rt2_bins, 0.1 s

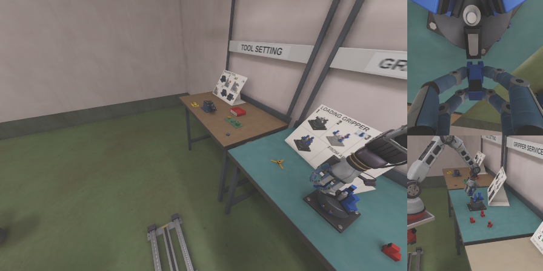R 804 54 110, -1 32 -95, -100 -4 0, 20, tips 18 -17 146, 18 19 146, -18 5 141, -18 -6 142. Base. Camera 250 241 609, 65 47 -60, 59 -81 0

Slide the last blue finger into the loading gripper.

0 128 128 126 127 128 128 244 128 128 128 128 128 128 128 128 128 128 128 128 128 128 128
